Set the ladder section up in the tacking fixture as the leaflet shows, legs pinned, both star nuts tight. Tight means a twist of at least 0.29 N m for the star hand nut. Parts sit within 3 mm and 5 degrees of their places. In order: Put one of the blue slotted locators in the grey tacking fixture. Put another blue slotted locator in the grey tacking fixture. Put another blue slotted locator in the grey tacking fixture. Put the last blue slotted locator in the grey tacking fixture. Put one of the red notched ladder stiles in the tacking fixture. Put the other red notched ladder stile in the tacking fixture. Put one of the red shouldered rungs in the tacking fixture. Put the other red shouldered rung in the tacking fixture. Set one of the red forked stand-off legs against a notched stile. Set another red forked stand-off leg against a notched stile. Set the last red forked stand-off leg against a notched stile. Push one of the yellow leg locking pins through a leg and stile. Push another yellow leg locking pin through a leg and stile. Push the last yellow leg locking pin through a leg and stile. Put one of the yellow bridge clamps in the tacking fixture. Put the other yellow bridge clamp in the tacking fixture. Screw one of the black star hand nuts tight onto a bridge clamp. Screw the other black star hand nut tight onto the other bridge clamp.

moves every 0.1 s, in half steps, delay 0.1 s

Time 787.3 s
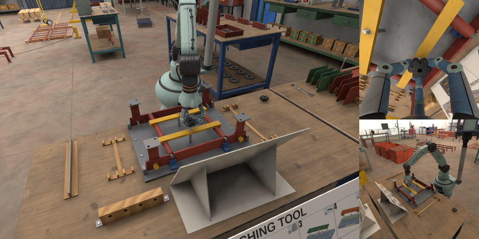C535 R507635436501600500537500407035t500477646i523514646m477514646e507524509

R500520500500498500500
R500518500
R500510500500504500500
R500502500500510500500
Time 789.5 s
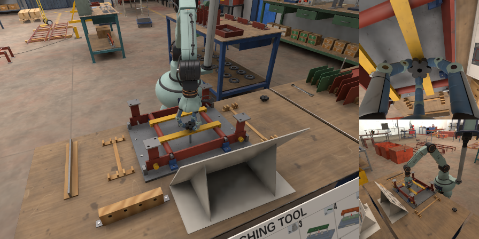C535 R508639435501600500458501409036t500476647i524513646m477513646e507526506

R500500492t500496500i503502500m496502500
R503502487t500488499i509505500m491505500
R508502483500498500500t500481499i512507501m485510500
R511500478500496500500t500482498i509506500m488507500
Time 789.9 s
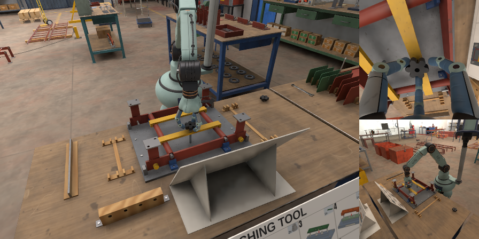C535 R508639434501600501458501409050t500467647i529516646m471516646e507527506

R512500474500494500500t500490499m495503500
R508500469500494500500t500500501i502501500
R503500464500492500500t500504501
R494500462499492498500
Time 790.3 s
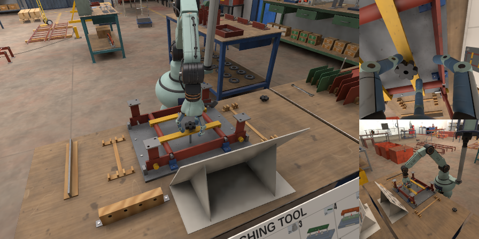C535 R510639427501600501462501408072t500453647i536521646m463521646e508530502

R484502463498492499500t500507499
R473502468498492501500
R462502475498490501500t500510499
R454502491501488502500t500511499
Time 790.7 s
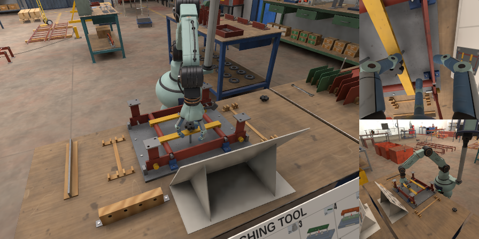C535 R509639420502600500466501406071t500454647i536521646m463521646e507535497

R457502509500488500500t500505500
R470500518498488501500t500499501
R480500526500490500500t500497501
R488502532500490500500t500494501
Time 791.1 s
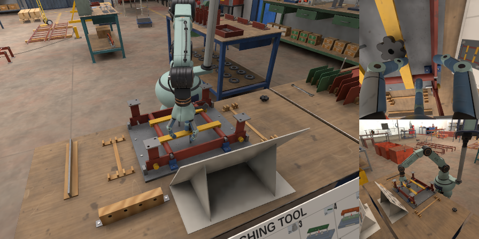C535 R500639421501600500473500404063t500466645i536521646m463521646e504535497

R497502536500490500500t500491501
R510502537501492502500t500489502
R521502534500492500500t500487502
R536502526500492500500t500486502
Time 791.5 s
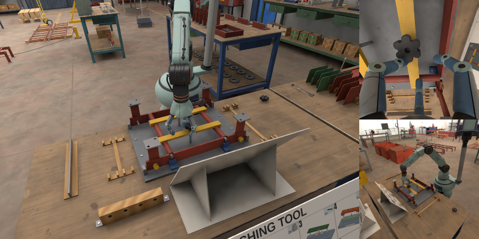C535 R499639428501600500480500402063t500466645i536521646m463521646e503531501

R543502515500494500500t500489501
R540500504500494500500
R536500495500494500500t500498500
R533500485500494500500t500502500
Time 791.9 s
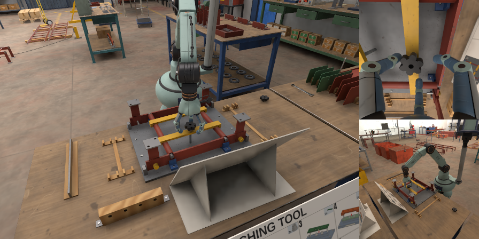C535 R508639430501600500486500401074t500450647i536521646m463521646e507529503

R525500477500492500500t500505500
R515500469500492500500t500506500
R506502467500492500500t500506499
R497500466499492498500t500507499
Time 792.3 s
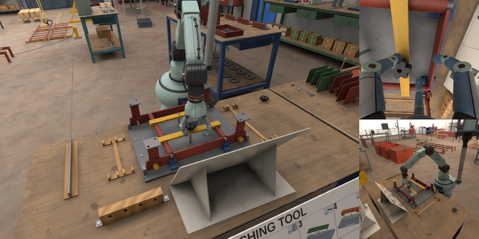C535 R513639425501600501492501400073t500451647i536521646m463521646e509532500

R485500469499492498500t500509499
R472500474500492500500t500510499
R463502485500490500500t500508499
R462502498498490501500
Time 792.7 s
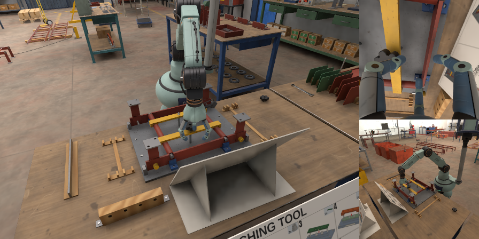C535 R510639419501600501497501400066t500462646i536521646m463521646e508536496

R465502509498490501500t500499500
R472502518500490500500t500496501
R478502527500490500500t500493501
R486502535500492500500t500491502
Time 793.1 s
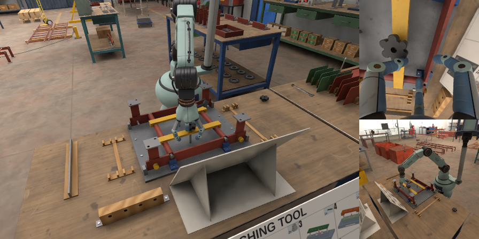C535 R503640421502600500504500400063t500466645i536521646m463521646e505535496

R498502538500492500500t500490502
R512500538502492499500t500488502
R526502536502492499500t500486502
R538502527500494500500t500489501
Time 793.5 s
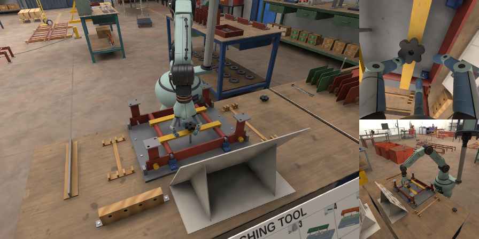C535 R503639428502600501511501401068t500458647i536521646m463521646e505531501

R538502519501494502500
R535500507500494500500t500499500
R534500495500494500500t500503500
R531500484500492500500t500505500
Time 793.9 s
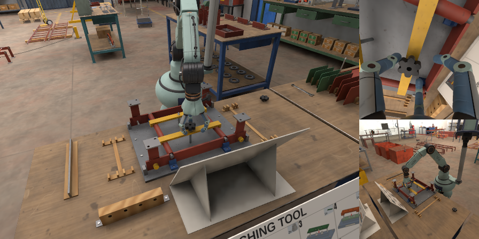C535 R511640431501600501516500401074t500450647i536521646m463521646e508529503

R527500476500492500500t500506500
R515500471500492500500t500505500
R508500467499492498500t500507499
R495500466499492498500t500509499
